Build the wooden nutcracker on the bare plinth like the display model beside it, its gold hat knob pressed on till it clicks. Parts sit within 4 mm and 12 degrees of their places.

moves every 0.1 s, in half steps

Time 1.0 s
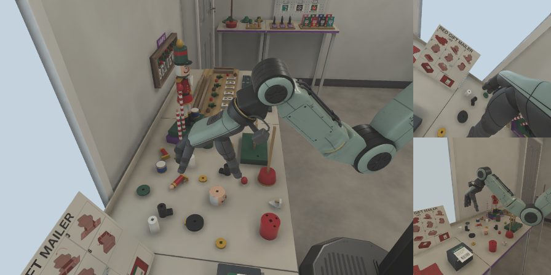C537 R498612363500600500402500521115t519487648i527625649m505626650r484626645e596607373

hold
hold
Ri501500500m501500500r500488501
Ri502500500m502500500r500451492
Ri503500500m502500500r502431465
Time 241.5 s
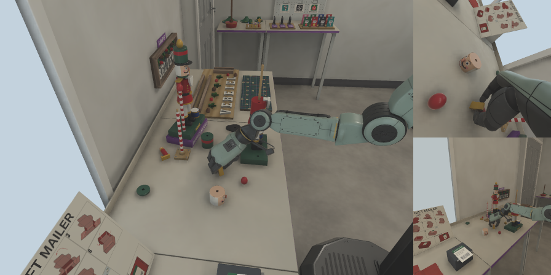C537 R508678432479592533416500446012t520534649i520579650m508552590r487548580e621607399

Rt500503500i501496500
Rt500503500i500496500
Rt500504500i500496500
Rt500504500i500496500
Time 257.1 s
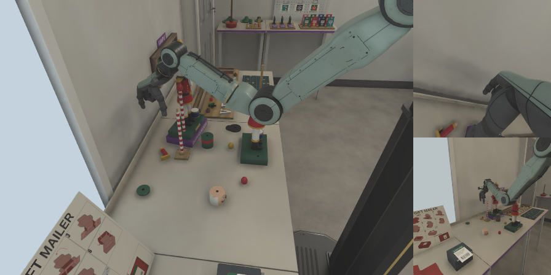C537 R443633469501600501417500556062t519501649i519611650m508552589r487548580e545603423

R498590471511528492500
R502594474511530492500
R506596478511528492500
R509596484510528490500
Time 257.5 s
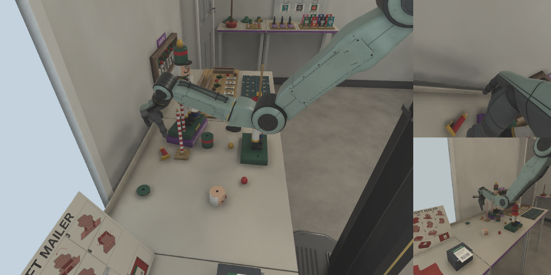C537 R444654465509599508431500573062t519501649i519611650m508552589r487548580e545606415

R508594486510528490500
R507584492509524491500
R508570498507520492500
R507550501506516494500
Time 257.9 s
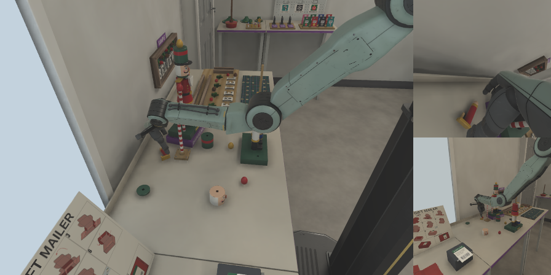C537 R447671463518598511445500584062t519501649i519611650m508552589r487548580e540602412

R505532502503510496500
R503516501502504499500
R502504499500502500500
R502500499
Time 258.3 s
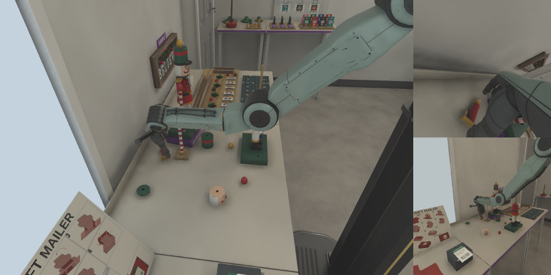C537 R447674463519597511449500586062t519501649i519611650m508552589r487548580e537600412

hold
hold
hold
R498508501500498500500
R499516503
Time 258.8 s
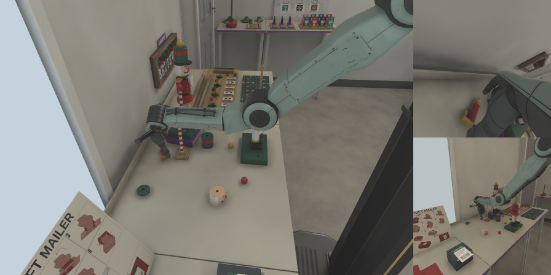C537 R447675464519597511448500585062t519501649i519611650m508552589r487548580e537600412

R502522504502498499500
R502524504
R504522503
R504518503
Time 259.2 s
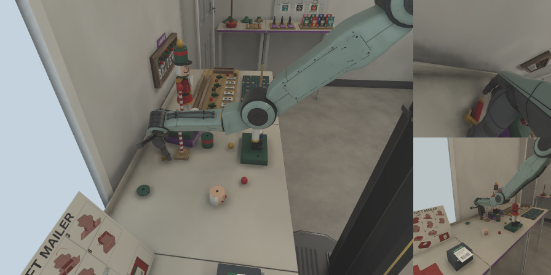C537 R448680464520597512447500585062t519501649i519611650m508552589r487548580e536599413

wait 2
R500500500
Rt500506501i500494501m500500498r500500498
Rt500499500i500501500m500500501r500500501
Rt500502500i500498500m499500500r500500499
Rt501507500i501494500m500500497r500500497
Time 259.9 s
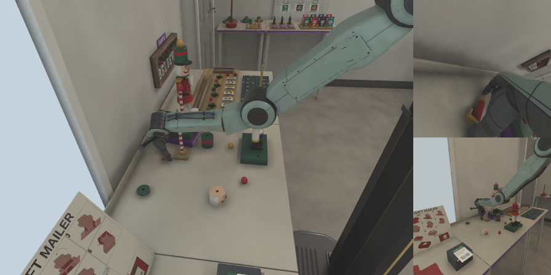C537 R448681465519597512447500585060t519502649i519610651m508552589r487548579e536599413

Rt501513501i501487501
R500500500t501513500i501488500m501500496r500500496
R500494500t501511499i501490499m500500496r500500497
R500484500m500500496r500500497
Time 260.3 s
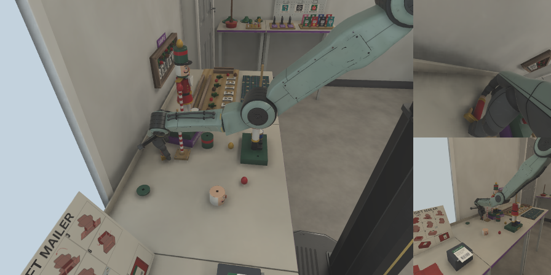C537 R448680465519597512447500585047t520511649i520601651m508553584r487548574e536599413

R500476500t500512499i500488499m500500496r500501497
R501476497t500514499i501486499m500500496r500501497
R505482488500502500500i501485499m500500496r500501497
R508488473498504501500t500514499m500500497r500501497
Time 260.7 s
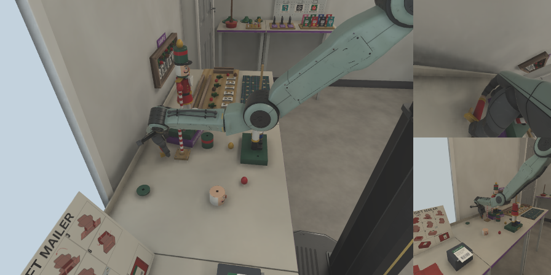C537 R448676464519597512448500585046t520511649i520601650m508553579r487550570e538601412

R513490452500506500500m500501497
R519488435500508500500r500501498
R527490421500512500500
R533492414501516497500
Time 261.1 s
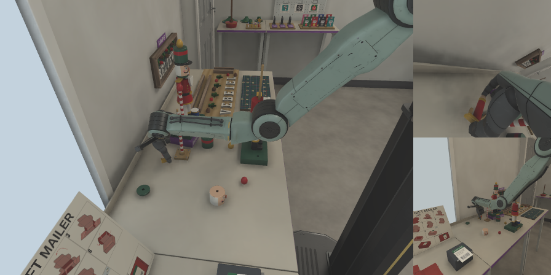C537 R452673450519598511453500588047t519511649i520601650m508554576r487551568e544606405

R538500411501516497500
R543506412501516497500
R550514416500512496500
R547516419499510498500
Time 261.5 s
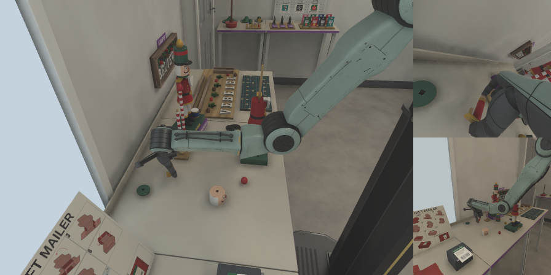C537 R461674430521597509463499593047t519511649i520601650m508554576r487551568e550611396

R543516429499508498500
R537514439499506498500
R526512456498504501500
R517508473498504501500
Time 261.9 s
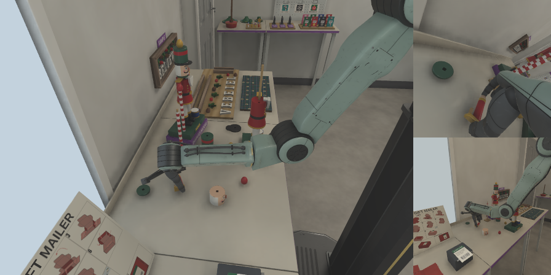C537 R469677417521597508468499595047t519511649i520601650m508554576r487551568e557615392

R509504488
hold
hold
R497506499499502498500
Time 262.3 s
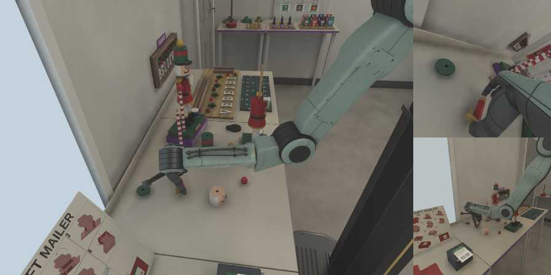C537 R470678415521597507469500595047t519511649i520601650m508554576r487551568e557615391

R499514498500502496500
R499516498500502496500
R499512498
R498506501499500498500
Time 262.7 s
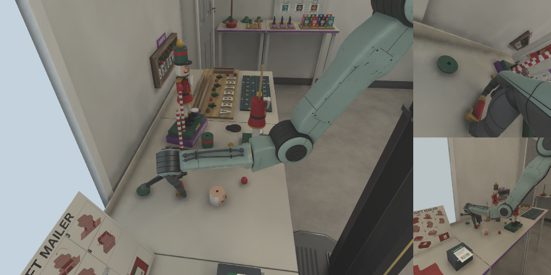C537 R470681415524597507470501596047t519511649i520601650m508554576r487551568e555614391

R500502500
hold
hold
Rt501511500i500490500r500501500
Rt500504500i500497500r500501500
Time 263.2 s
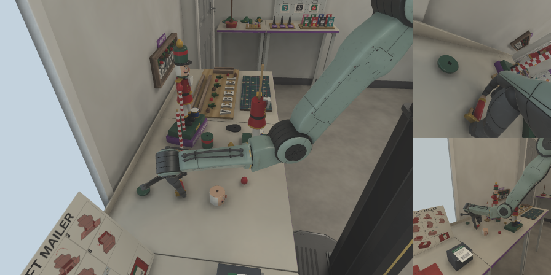C537 R470681415524597507470501595047t519511649i520601650m508554576r487551567e554614391

Rt500499500i500501500r500499500
Rr500499500
Rt500499500i501501500
hold
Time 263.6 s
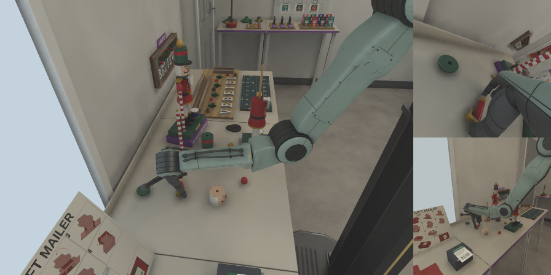C537 R470681415524597507470501595050t519509649i519602650m508554576r487551568e554614391

Rt500498500i500503500
Rt500494500i500508500m500499504r500499503
Rt500492500i500511500m500498508r500499506
Rt500495500i500510500m500498509r500497508
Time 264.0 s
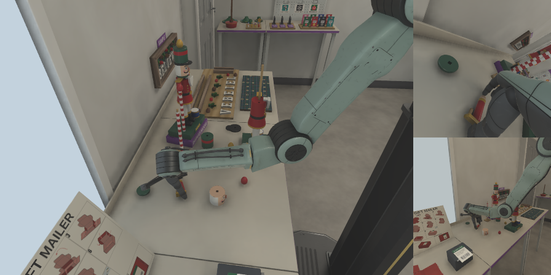C537 R470681415524597507470501595059t519503649i519610650m508552580r487550571e554614391

Rm500500508r500499507
Rm500501505r500500505
R500496500i500497500m500501503r500500503
R505486502i500496500r500500502
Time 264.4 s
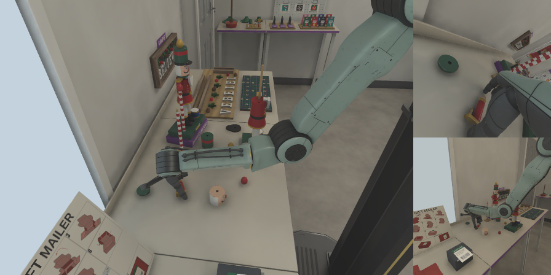C537 R470681415524597507470501595063t519501649i519614650m508552588r487548578e555614391

R511478503m500500501
R515472506i500499500
R513472507499502503500
R503480505498504508500
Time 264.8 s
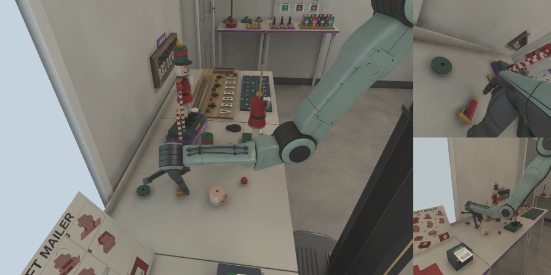C537 R473675416523597506471501596061t519501649i519611650m508552589r487548579e558615392

R489486504497504515500
R472484506494504522500
R457480510492506527500
R448480513492506532500
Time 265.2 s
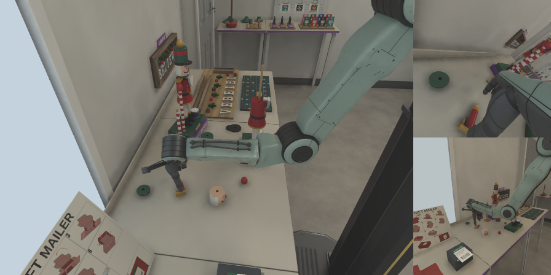C537 R466671417508600501474501597061t519501649i519611650m508552589r487548579e560616393

R446484514490506533500
R450490516490506533500
R454498516493504533500
R464506513494502531500
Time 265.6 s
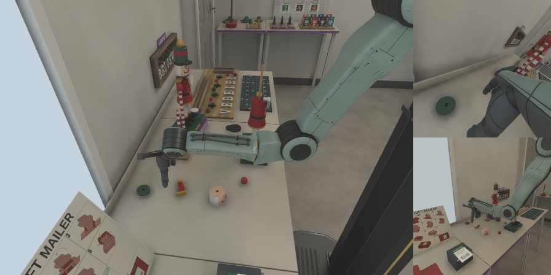C537 R454669420483599495478501598061t519501649i519611650m508552589r487548579e561617395

R474508510494502526500
R481508506495502521500
R489508504498502513500
hold
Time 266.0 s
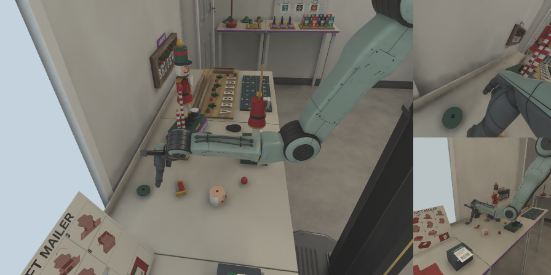C537 R449671422469595492479501598061t519501649i519611650m508552589r487548579e563618396

R498500501499500503500
hold
hold
B499500500
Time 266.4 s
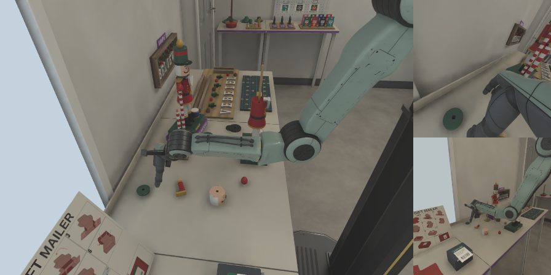C537 R449671422468594492479501598061t519501649i519611650m508552589r487548579e563618396

B492500500
B480500500
B467500500
B457500500
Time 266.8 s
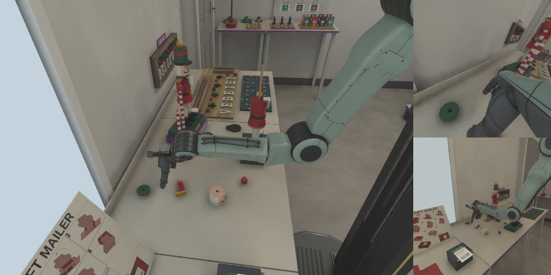C537 R456671420468594492479501598061t519501649i519611650m508552589r487548579e571618394

B452500500
B451500500
R498502501 B455500499
B463500499
